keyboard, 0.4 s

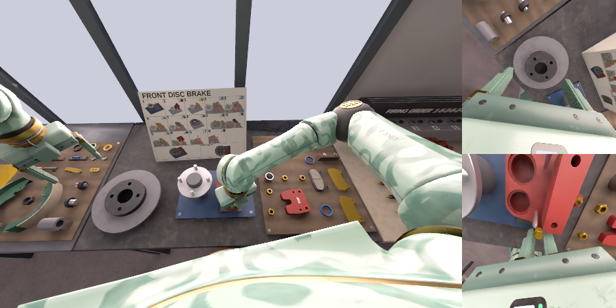R 15 520 174, 1 100 0, 90 0 44, 17. L -438 371 227, 0 100 -1, 69 0 73, 100. Base. Head -12 54. Camera 595, 0 81 59, 100 0 0

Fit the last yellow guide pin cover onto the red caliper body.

R> a1 f14 w1 x17
